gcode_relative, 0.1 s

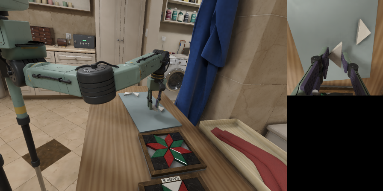R 757 -35 71, 0 0 -100, 100 -3 0, 29. Base. Camera 468 -664 422, 31 86 -40, 95 -30 10

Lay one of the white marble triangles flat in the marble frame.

G91 G1 X3.5 Y-21.7 Z3.3 A0.0 B0.0 C0.0 S21.0
